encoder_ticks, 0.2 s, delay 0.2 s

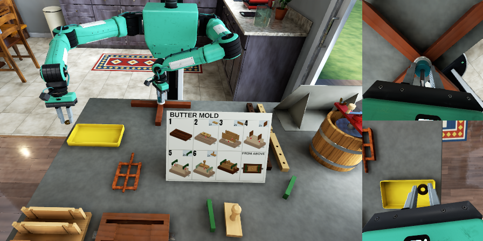R joints 93 48 -94 67 -91 74 11, 765 -430 168, 25 4 -97, 14 -99 0, 25. L joints 96 9 -111 110 88 -68 45, 426 -51 56, -1 -1 -100, -82 -57 1, 32. Torso joints 589. Base. Camera 1465 60 787, -76 1 -65, -1 100 2
3101,2597,980,2810,1018,2893,2170,25,3135,2153,780,3305,3049,1274,2560,32,589,0,0,2048

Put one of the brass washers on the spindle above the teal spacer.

3103,2610,978,2855,1009,2894,2204,0,3135,2153,780,3306,3049,1273,2562,54,589,0,0,2048
